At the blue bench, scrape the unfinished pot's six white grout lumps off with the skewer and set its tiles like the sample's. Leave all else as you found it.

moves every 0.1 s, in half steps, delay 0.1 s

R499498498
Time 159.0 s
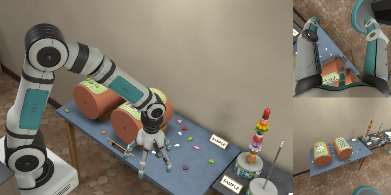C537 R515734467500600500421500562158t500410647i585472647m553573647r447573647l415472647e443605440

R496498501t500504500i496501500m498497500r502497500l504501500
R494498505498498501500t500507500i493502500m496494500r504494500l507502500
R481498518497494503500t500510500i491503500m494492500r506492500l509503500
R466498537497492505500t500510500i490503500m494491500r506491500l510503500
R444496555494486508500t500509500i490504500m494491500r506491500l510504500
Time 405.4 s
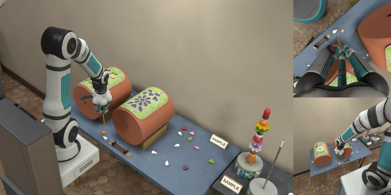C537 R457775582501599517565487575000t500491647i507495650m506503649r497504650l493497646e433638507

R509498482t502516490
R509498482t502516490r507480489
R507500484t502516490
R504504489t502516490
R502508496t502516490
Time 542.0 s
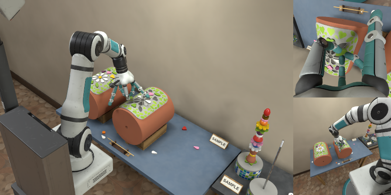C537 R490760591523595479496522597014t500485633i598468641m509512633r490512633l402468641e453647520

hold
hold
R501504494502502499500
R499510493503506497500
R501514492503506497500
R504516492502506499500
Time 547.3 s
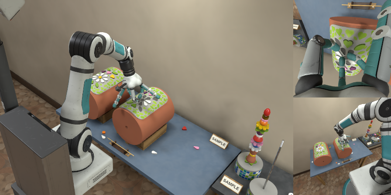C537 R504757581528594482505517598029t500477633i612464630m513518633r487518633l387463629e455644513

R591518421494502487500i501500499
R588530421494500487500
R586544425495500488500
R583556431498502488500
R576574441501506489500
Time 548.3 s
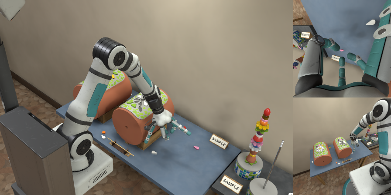C537 R544790551539590483523508597030t500477633i613463629m513518633r487518633l387463629e475651515

R516588494529532504500
R512566495524526504500
R505538496514518501500
R502518499508510501500
hold
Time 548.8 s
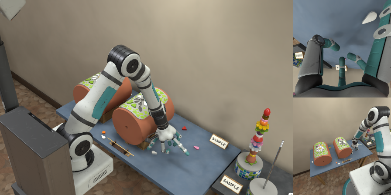C537 R547808551534594492546491588030t500477633i613464629m513518633r487518633l387463629e488661520

hold
R500500497
hold
hold
R499498498
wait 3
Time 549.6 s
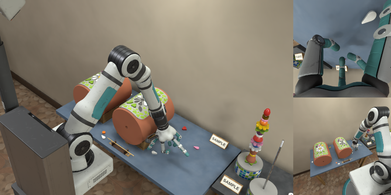C537 R547809551534594493546490588030t500477633i613464629m513518633r487518633l387463629e488662520

hold
R497506500
R496512498
R499516498
R502516499
R502514499
R503508497
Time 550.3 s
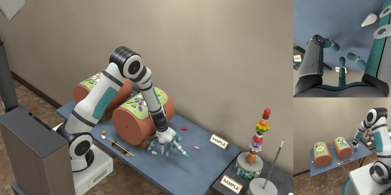C537 R547812551534594493546490588030t500477633i613464629m513518633r487518633l387463629e490664522

R507502496
R513500494
R525498492
R536498490
R542498491
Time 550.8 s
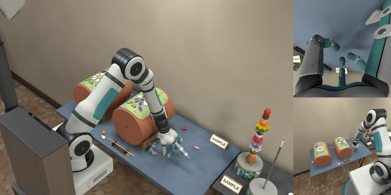C537 R550814550534594493546490588030t500477633i613464629m513518633r487518633l387463629e492666522

R541500489
R530498493
R519496495
R506492498
R494488499
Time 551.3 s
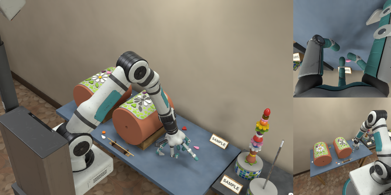C537 R559813549533594493546490588030t500477633i613463629m513518633r487518633l387463629e496668520

R487482500
R487476500
R490480501
R494486499
hold
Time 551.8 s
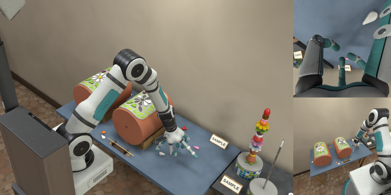C537 R557809549534594493546490588030t500477633i613463629m513518633r487518633l387463629e493664519

hold
hold
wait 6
R497498500
hold
hold
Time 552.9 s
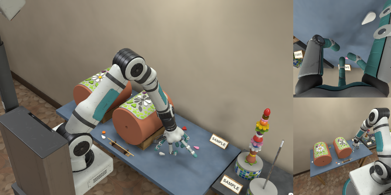C537 R556809549534594493546490588030t500477633i613463629m513518633r487518633l387463629e492664519

hold
R497500500500498500500t500498500m502502500r499502500
R494502499498494504500
R486506502496488508500t500499500
R475508505494480515500
R462512508492470522500
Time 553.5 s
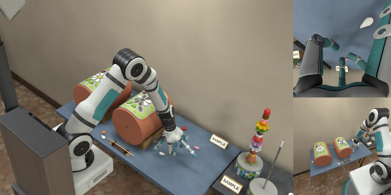C537 R554810550530595493541493591034t500475633i613463629m515520633r486520633l387463629e492664519

R454516510493464526500
R452518511497460528500
R453516513502460530500
R459512511505466525500
R467510507505472519500
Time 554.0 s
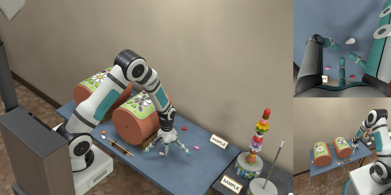C537 R542814553508600497509502600034t500475633i613463629m515520633r486520633l387463629e494666520

R478506502505482512500
R490502501504492507500
hold
hold
hold
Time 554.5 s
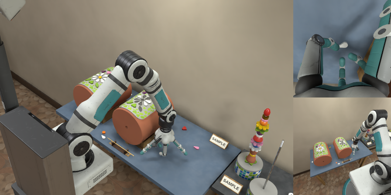C537 R538816554500600500498500600034t500475633i613463629m515520633r486520633l387463629e495667520

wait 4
R490508498500498500500t500504500m498497500r502496500
R483518496t500506500m497496500r503495500
R483526496m497496500
R490528498t500505500m497496500r504495500
R496524498t500505500m497496500r504495500
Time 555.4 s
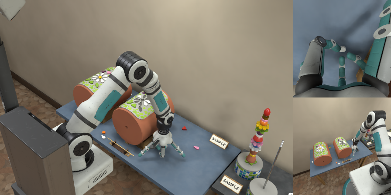C537 R535820554500600500497500600024t500481633i613463629m512517633r488516633l387463629e495668521

R500514500t500505500m497496500
R499506498t500505500m497496500r504495499
Rm497496499r504495499
Rt500500499r500499499
Rt500502498i499500501m499498498r502498498
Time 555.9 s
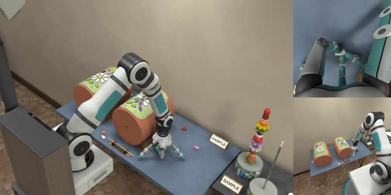C537 R535823554500600500497500600013t500486634i613463629m509512633r492511634l387463629e497671523

Rt500504496i495501504m498498497r502497496l503501503
Ri494502505l505501504
Ri494502505l506502505
Rt500504498i494502505
Ri494502505m498497498l506502505
Rt500505497i494502505m498496498r502497498l506502505
